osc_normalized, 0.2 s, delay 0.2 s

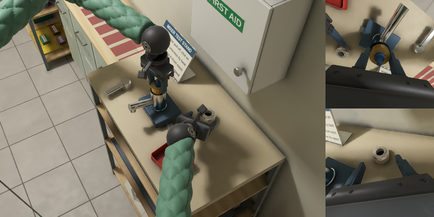R 884 131 61, 53 63 -56, 76 -65 0, 79. L 753 248 143, 0 0 -100, -55 83 0, 48. Base. Camera 605 -571 1090, 12 60 -79, 98 -21 -1

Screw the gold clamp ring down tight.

[0.000, 0.000, 0.000, 0.000, 0.000, 0.000, -0.43, 0.000, 0.000, 0.000, -0.004, -0.013, -0.656, 0.30, 0.000, 0.000, 0.000]
